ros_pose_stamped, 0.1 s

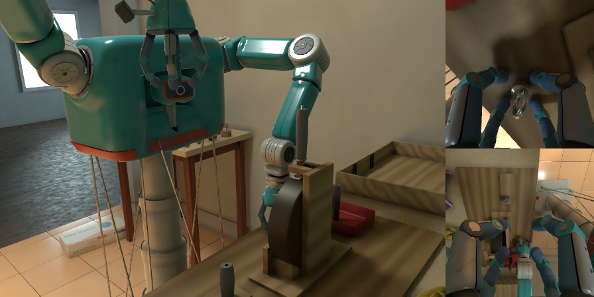R 370 -240 450, -1 0 -100, -67 75 0, 45, tips 0 -29 123, 29 0 123, 0 29 123, -29 0 123. L 367 98 26, 1 0 -100, 97 26 1, 41, tips 0 27 123, 28 0 123, 0 -28 123, -27 0 123. Base. Camera 836 -669 500, -63 73 -26, 77 64 -4
right_pose: {position: {x: 0.3699, y: -0.2398, z: 0.4499}, orientation: {x: 0.357, y: -0.934, z: -0.001, w: 0.004}}
right_gripper: {position: 0.0447}
right_thumb: {thumb_x: 0.0000, thumb_y: -0.0288, thumb_z: 0.1232}
right_index: {index_x: 0.0290, index_y: 0.0000, index_z: 0.1229}
right_middle: {middle_x: 0.0000, middle_y: 0.0294, middle_z: 0.1230}
right_ring: {ring_x: -0.0286, ring_y: 0.0000, ring_z: 0.1230}
left_pose: {position: {x: 0.3668, y: 0.0981, z: 0.0262}, orientation: {x: 0.608, y: 0.794, z: 0.004, w: 0.002}}
left_gripper: {position: 0.0411}
left_thumb: {thumb_x: 0.0000, thumb_y: 0.0267, thumb_z: 0.1230}
left_index: {index_x: 0.0277, index_y: 0.0000, index_z: 0.1228}
left_middle: {middle_x: 0.0000, middle_y: -0.0278, middle_z: 0.1233}
left_ring: {ring_x: -0.0273, ring_y: 0.0000, ring_z: 0.1229}
base: {forward: 0.0000, left: 0.0000, turn_left: 0.000}

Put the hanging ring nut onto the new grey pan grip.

right_pose: {position: {x: 0.3701, y: -0.2394, z: 0.4499}, orientation: {x: 0.357, y: -0.934, z: -0.001, w: 0.004}}
right_gripper: {position: 0.0446}
right_thumb: {thumb_x: 0.0000, thumb_y: -0.0289, thumb_z: 0.1232}
right_index: {index_x: 0.0291, index_y: 0.0000, index_z: 0.1229}
right_middle: {middle_x: 0.0000, middle_y: 0.0295, middle_z: 0.1229}
right_ring: {ring_x: -0.0283, ring_y: 0.0000, ring_z: 0.1233}
left_pose: {position: {x: 0.3669, y: 0.0967, z: 0.0268}, orientation: {x: 0.608, y: 0.794, z: -0.002, w: 0.003}}
left_gripper: {position: 0.0199}
left_thumb: {thumb_x: 0.0000, thumb_y: 0.0158, thumb_z: 0.1230}
left_index: {index_x: 0.0165, index_y: 0.0000, index_z: 0.1228}
left_middle: {middle_x: 0.0000, middle_y: -0.0160, middle_z: 0.1234}
left_ring: {ring_x: -0.0159, ring_y: 0.0000, ring_z: 0.1229}
base: {forward: 0.0002, left: 0.0000, turn_left: 0.000}
